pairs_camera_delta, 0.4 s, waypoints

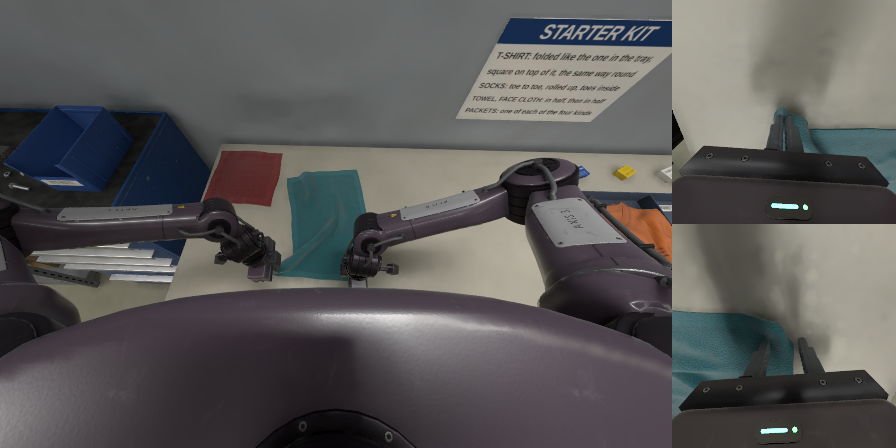R 51 163 700, -5 38 92, 2 92 -38, 41. L -182 135 676, 12 44 89, -3 -89 45, 3. Base. Head 0 63. Camera 715, 0 -45 -89

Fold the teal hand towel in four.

R: position x=+1 y=+1 z=+3 | L: position x=+0 y=+0 z=+0 grip=-2 | base forward=+0 left=+0 turn_left=+0.0 | head pan=+0.1 tilt=+0.0
